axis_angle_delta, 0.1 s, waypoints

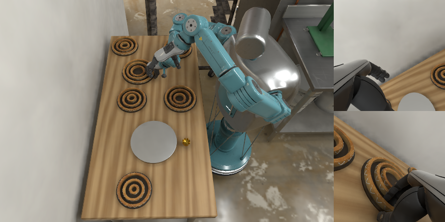R 484 -319 898, 8 -8 -99, 70 -71 11, 22, tips 15 28 124, 21 65 125, 4 66 125. L 499 3 1290, 0 0 -100, -100 0 0, 96, tips 15 12 123, 21 -106 124, 4 -106 125. Base. Camera 679 612 1976, -16 -51 -84, -96 29 1

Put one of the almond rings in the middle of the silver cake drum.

right position: -0.3 0.3 -0.1; rotation: -0.69 -0.73 0.00 2.2; gripper: 1.5; thumb: 0.0 0.4 0.0; index: 0.0 -0.3 0.0; middle: 0.0 -0.1 0.0
left position: 0.0 0.0 0.0
